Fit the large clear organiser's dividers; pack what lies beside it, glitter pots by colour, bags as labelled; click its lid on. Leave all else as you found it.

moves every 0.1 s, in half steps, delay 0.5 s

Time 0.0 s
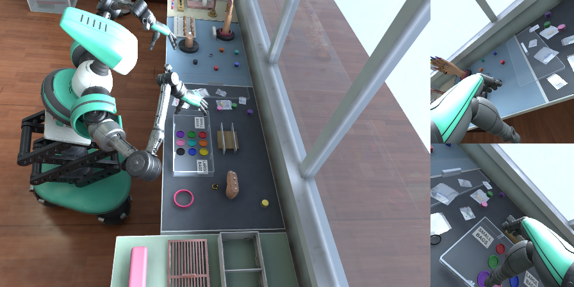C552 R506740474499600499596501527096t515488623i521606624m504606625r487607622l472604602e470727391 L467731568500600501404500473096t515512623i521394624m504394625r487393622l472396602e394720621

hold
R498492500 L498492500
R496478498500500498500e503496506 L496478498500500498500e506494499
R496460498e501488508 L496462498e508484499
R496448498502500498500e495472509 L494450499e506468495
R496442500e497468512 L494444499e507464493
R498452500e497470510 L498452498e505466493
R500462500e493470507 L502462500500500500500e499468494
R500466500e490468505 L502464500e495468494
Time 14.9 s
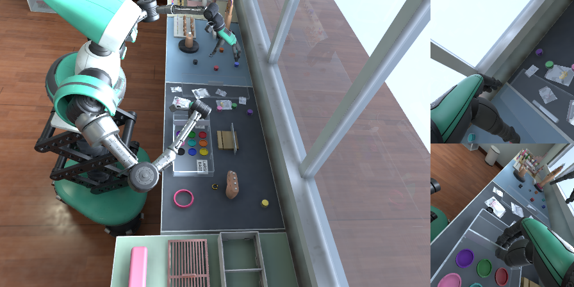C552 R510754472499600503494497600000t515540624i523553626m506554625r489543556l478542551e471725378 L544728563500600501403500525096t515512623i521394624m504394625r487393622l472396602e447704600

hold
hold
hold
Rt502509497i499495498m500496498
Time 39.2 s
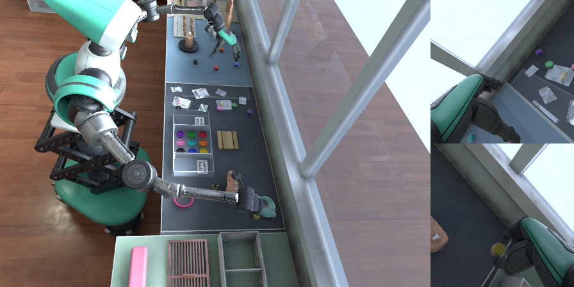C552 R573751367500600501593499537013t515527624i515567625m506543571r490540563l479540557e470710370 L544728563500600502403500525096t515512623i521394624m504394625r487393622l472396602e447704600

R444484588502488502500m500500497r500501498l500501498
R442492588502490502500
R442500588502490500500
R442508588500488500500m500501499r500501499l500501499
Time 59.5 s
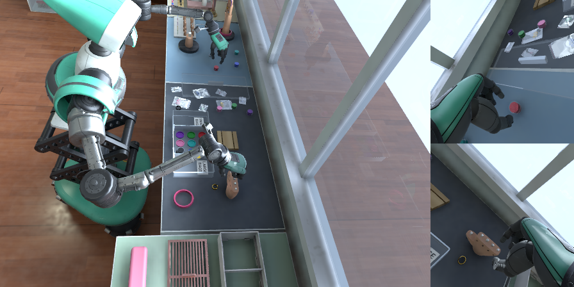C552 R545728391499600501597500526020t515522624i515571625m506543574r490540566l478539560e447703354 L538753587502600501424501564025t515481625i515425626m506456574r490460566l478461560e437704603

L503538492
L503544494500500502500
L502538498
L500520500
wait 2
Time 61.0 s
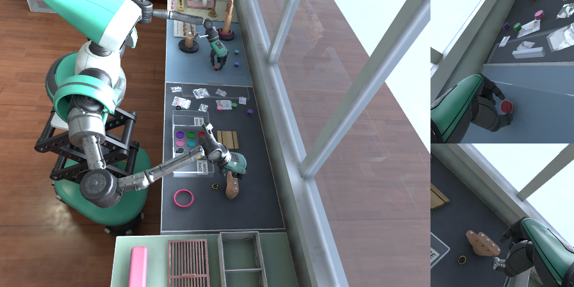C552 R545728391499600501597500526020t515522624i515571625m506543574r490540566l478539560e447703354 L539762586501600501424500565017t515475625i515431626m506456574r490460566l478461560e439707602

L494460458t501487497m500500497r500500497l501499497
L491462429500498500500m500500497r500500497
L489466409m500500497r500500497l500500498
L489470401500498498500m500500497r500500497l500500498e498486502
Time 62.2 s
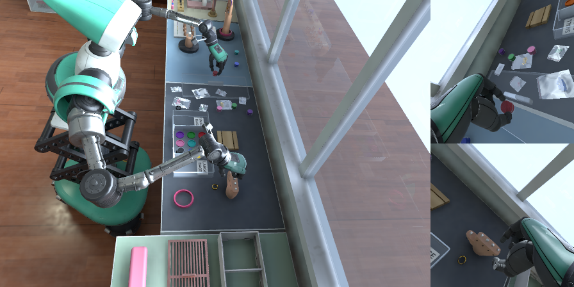C552 R545728391499600501597500526020t515522624i515571625m506543574r490540566l478539560e447703354 L535749553502600501422501563013t515474624i515434626m507456567r490460559l479460554e440705602

L488492395500498500500m500500499r500498499
L488494395e562522456
L486494395498498500500
L486496397
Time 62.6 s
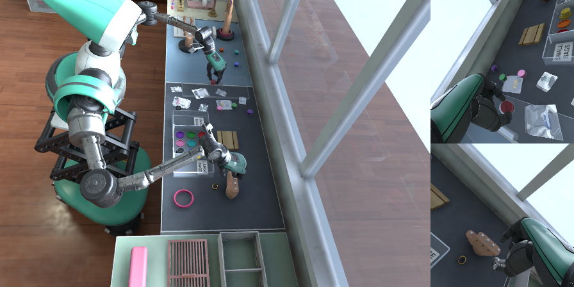C552 R545728391499600501597500526020t515522624i515571625m506543574r490540566l478539560e447703354 L532746531502600501421501562014t515474624i515434626m507456564r490459556l478459552e449710598

L486502397500498500500
L486506395500496500500
L486512395
L486518399
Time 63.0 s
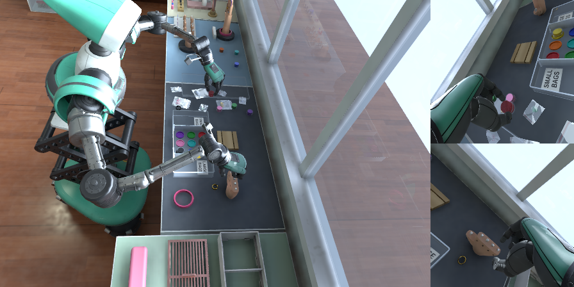C552 R545728391499600501597500526020t515522624i515571625m506543574r490540566l478539560e447703354 L530745511502600501421501561014t515474624i515434626m507455563r490457556l478458551e459715591

L487532407500498500500e538518430
L488546421
L491548451
L494542480
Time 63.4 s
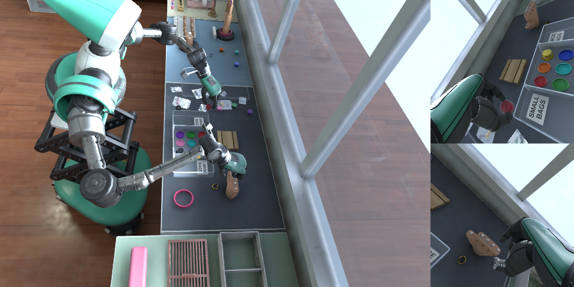C552 R545728391499600501597500526020t515522624i515571625m506543574r490540566l478539560e447703354 L526745486501600501419501559014t515474624i515434626m507455563r490457555l478458551e475721573

L498524496
hold
L500500502
hold
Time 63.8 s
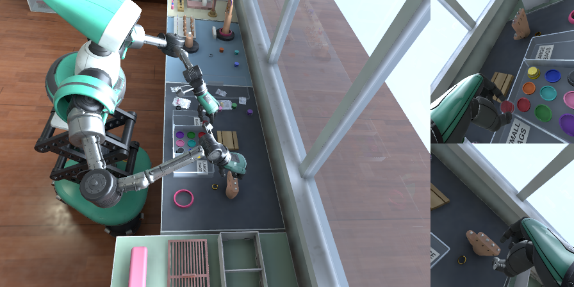C552 R545728391499600501597500526020t515522624i515571625m506543574r490540566l478539560e447703354 L524752469501600501419500558014t515474624i515434626m507455563r490457555l478458551e480724562

hold
hold
L498502496500498500500t502488497
L495508490
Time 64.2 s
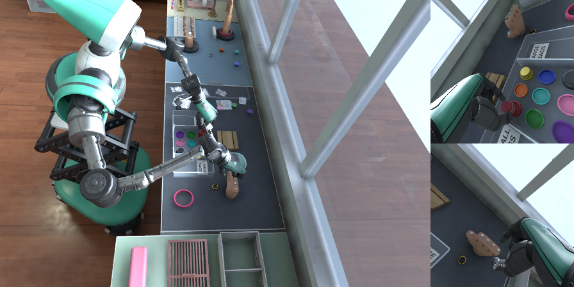C552 R545728391499600501597500526020t515522624i515571625m506543574r490540566l478539560e447703354 L524758466501600501419501558014t515474624i515434626m507455563r490457555l478458551e480727560

L495512492
L498512498
L500512502
L500512502
L500510500
L500508500
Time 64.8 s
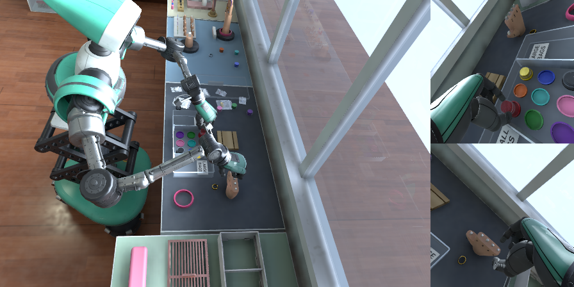C552 R545728391499600501597500526020t515522624i515571625m506543574r490540566l478539560e447703354 L523758465502600501418501557014t516474624i515434626m507455563r490457555l478458551e480728560

hold
hold
hold
Lt501494499i501506499
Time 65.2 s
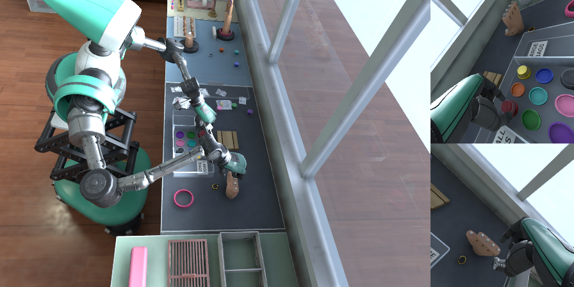C552 R545728391499600501597500526020t515522624i515571625m506543574r490540566l478539560e447703354 L523761465502600501418501557014t516474624i515434626m507455563r490457555l478458551e479729560

Lt499500500i500501500
Lt500501500i500499500
Lt500502500i500498500
Lt500502500i500498500
Lt500503500i500497500
Lt500503500i500495500
L500498500t500502500
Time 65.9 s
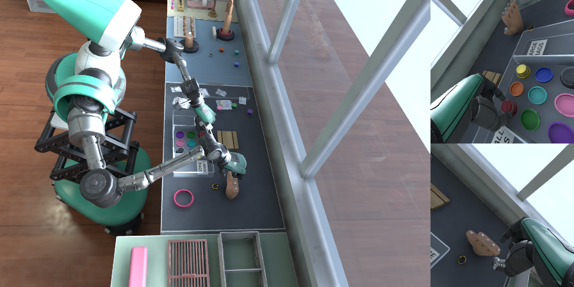C552 R545728391499600501597500526020t515522624i515571625m506543574r490540566l478539560e447703354 L523762465502600501418501557015t516474624i515434626m507455563r490457555l478458551e479729560

Li500496500
Li500497500
hold
hold
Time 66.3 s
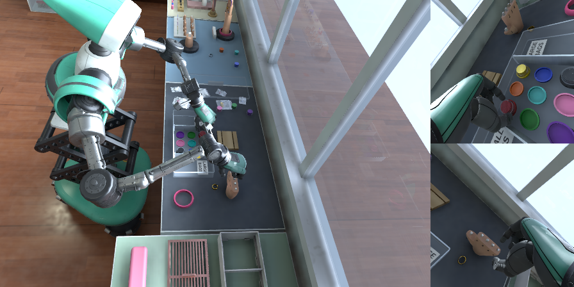C552 R545728391499600501597500526020t515522624i515571625m506543574r490540566l478539560e447703354 L523762465502600501418501557018t515477624i515432626m507455563r490457555l478458551e479729560

hold
hold
Li500501500
hold
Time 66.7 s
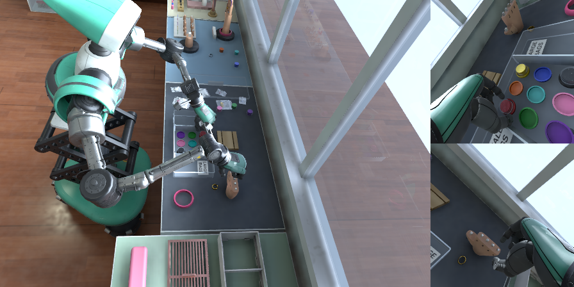C552 R545728391499600501597500526020t515522624i515571625m506543574r490540566l478539560e447703354 L523762465502600501418501557022t515479624i515428626m507455563r490457555l478458551e479729560

L498486500t500499500m500500501r500501501l500500501
L498468502m500501505r500502504l501502503
L506454524500498500500m500502507l500501503
L517450555500496500500m500502508r500502506l501502505
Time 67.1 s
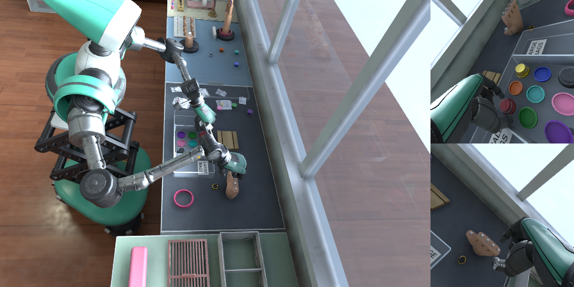C552 R545728391499600501597500526020t515522624i515571625m506543574r490540566l478539560e447703354 L523762465502600501418501557023t515479624i515427626m507455563r490457555l478458551e479729560

L526456582500496500500m499500506r500500504l500501503e482470560
L531468597500494500500m499499504r500500503e472470569
L534478601500494500500m500499503r500500502l500500502e464474568
L534484603500494500500r500500502
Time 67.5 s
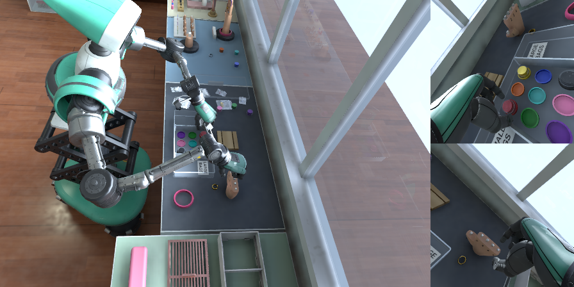C552 R545728391499600501597500526020t515522624i515571625m506543574r490540566l478539560e447703354 L523758466502600501418501557021t515478624i516428626m507456566r490458558l478459553e479728560

L534488603500494500500m500500501r500500502
L534492605500494500500r500500502l501500502
L534494605500494500500
L534494605502494500500
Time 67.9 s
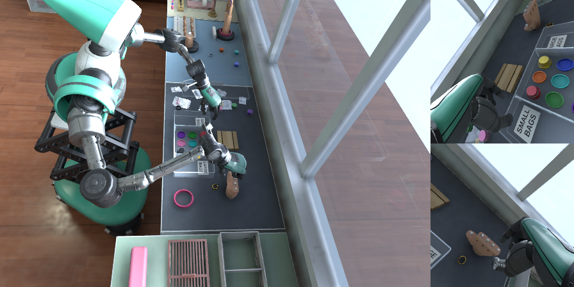C552 R545728391499600501597500526020t515522624i515571625m506543574r490540566l478539560e447703354 L529750484502600501416501554021t515478624i516428626m506457573r490459562l478461557e476722571

L534496603
L534498603500496500500
L534498605500494500500e468476527
L534498605500494500500
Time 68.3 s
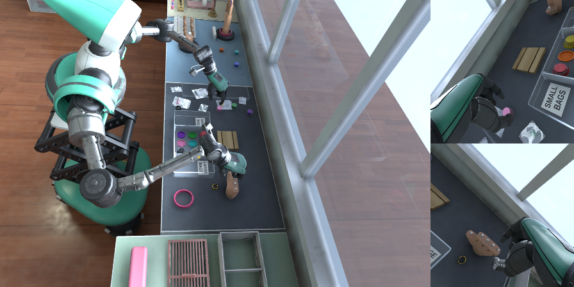C552 R545728391499600501597500526020t515522624i515571625m506543574r490540566l478539560e447703354 L536747506502600500413501550021t515478624i516428626m506457574r490459565l479461559e467718584

L534498605500494500500
L534502605500494500500
L534504603500494500500
L534504603502494500500
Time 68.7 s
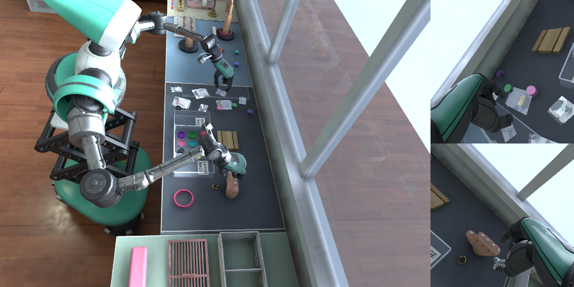C552 R545728391499600501597500526020t515522624i515571625m506543574r490540566l478539560e447703354 L544746528501600501412501547021t515478624i516428626m506457574r490459565l479461560e458714591

L534504603502494500500
L534504603500494498500
L534506603500494498500
L534510603502494500500
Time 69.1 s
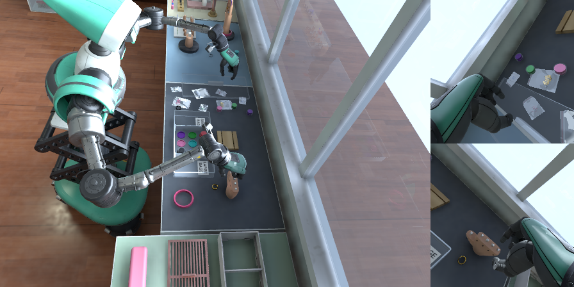C552 R545728391499600501597500526020t515522624i515571625m506543574r490540566l478539560e447703354 L551746551501600500410501543021t515478624i516428626m506457574r490459565l479461560e454711595

L534512601502494500500e531496483
L533514599502494500500e538494476
L525516578500494500500e536496477
L517522549
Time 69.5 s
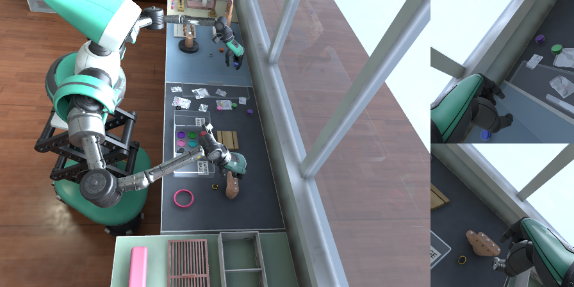C552 R545728391499600501597500526020t515522624i515571625m506543574r490540566l478539560e447703354 L560748576501600500408501539021t515478624i516428626m506457574r490459565l479461560e455711594

L508518525
hold
hold
hold
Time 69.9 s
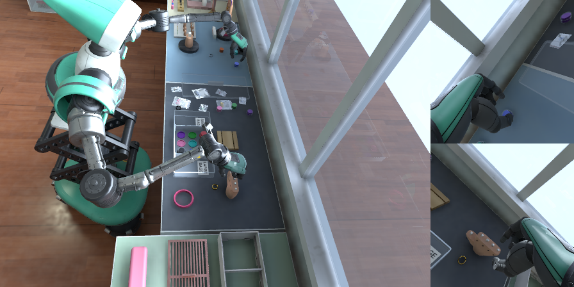C552 R545728391499600501597500526020t515522624i515571625m506543574r490540566l478539560e447703354 L566750594501600500407501535021t515478624i516428626m506457574r490459565l479461560e461710591

L502518502t499501500
L504538502t499503500i499497500
L504544500
L504536500t500503500
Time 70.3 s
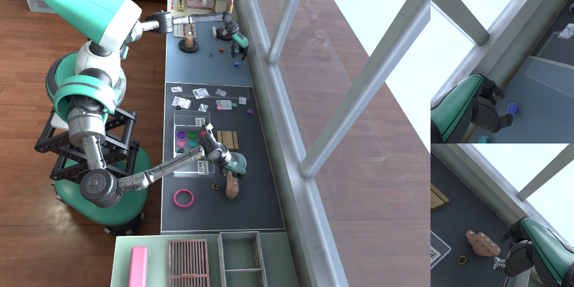C552 R545728391499600501597500526020t515522624i515571625m506543574r490540566l478539560e447703354 L568753599501600500406501535021t515478624i516428626m506457574r490459565l479461560e465710588

L500522500
hold
hold
hold
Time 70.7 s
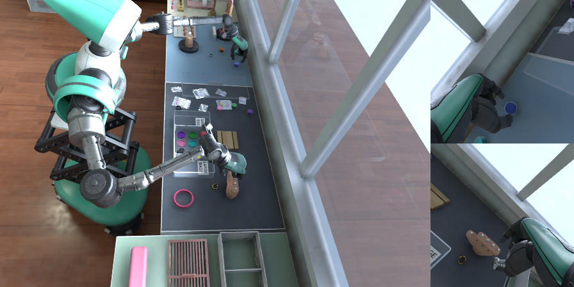C552 R545728391499600501597500526020t515522624i515571625m506543574r490540566l478539560e447703354 L568758599501600500406501535023t515479624i515427626m506457574r490459565l479461560e466712587

L500500500t500496500i500504500
L500502500t500494500i500507500
hold
Lt500495500i500507500
